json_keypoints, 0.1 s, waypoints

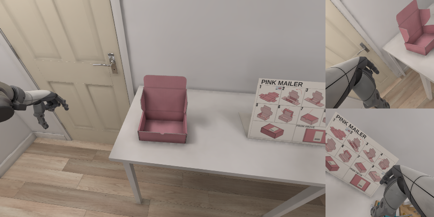R 598 -718 221, 0 0 -100, 100 -6 0, 47, tips 12 8 134, 16 94 136, 7 47 80, -11 44 71. L 504 481 216, 3 0 -100, -99 14 -3, 58, tips 10 0 134, 16 -102 135, 7 -47 80, -11 -44 71. Base. Camera 137 12 644, 73 10 -67, 13 -99 0
{"right": {"points": [597.5, -717.8, 340.5, 564.3, -715.9, 220.5, 631.0, -720.2, 220.6], "thumb": [11.6, 7.7, 134.0], "index": [16.1, 94.3, 135.6], "middle": [6.7, 47.1, 80.2], "ring": [-10.9, 43.6, 71.3]}, "left": {"points": [500.7, 481.1, 336.0, 465.3, 486.3, 214.9, 542.5, 475.1, 217.1], "thumb": [10.4, -0.4, 134.2], "index": [15.9, -102.2, 135.5], "middle": [6.6, -47.2, 80.3], "ring": [-11.0, -43.7, 71.3]}, "base": [0.0, 0.0, 0.000]}

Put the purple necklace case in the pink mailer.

{"right": {"points": [597.3, -717.5, 340.8, 564.4, -715.7, 220.8, 630.9, -719.4, 220.9], "thumb": [11.8, 7.4, 134.0], "index": [16.1, 94.5, 135.6], "middle": [6.9, 47.1, 79.4], "ring": [-10.9, 43.5, 70.7]}, "left": {"points": [500.6, 481.4, 335.8, 465.2, 486.8, 214.8, 542.5, 475.6, 216.9], "thumb": [10.2, 0.2, 134.0], "index": [16.0, -102.2, 135.5], "middle": [6.6, -47.3, 78.9], "ring": [-11.0, -43.7, 70.5]}, "base": [1.1, -20.0, 0.000]}
